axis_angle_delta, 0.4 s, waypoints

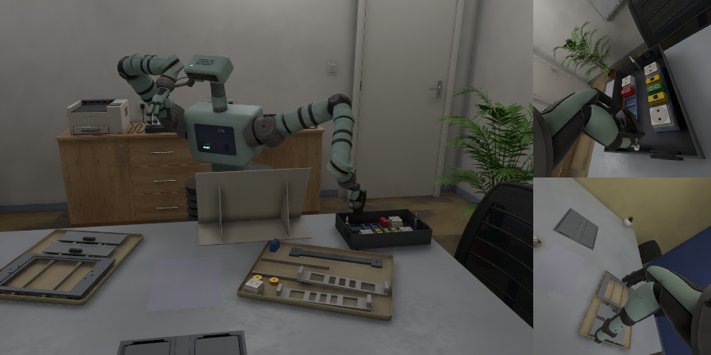R 486 4 449, 0 1 -100, 100 0 0, 81, tips 13 -10 103, 18 89 104, 3 90 105. L 222 637 128, 1 0 -100, 89 -45 1, 24, tips 11 -14 104, 12 -64 105, 6 -38 53. Base. Camera 1738 913 742, -88 -37 -31, -38 92 0

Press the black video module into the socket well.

right position: 0.0 0.0 0.0; rotation: -0.38 0.91 -0.16 0.1
left position: -6.0 2.8 0.0; rotation: 0.00 0.01 1.00 28.8; gripper: 0.9; thumb: 0.4 -4.0 -1.6; index: 0.6 3.9 -1.7; middle: 0.0 0.0 0.0
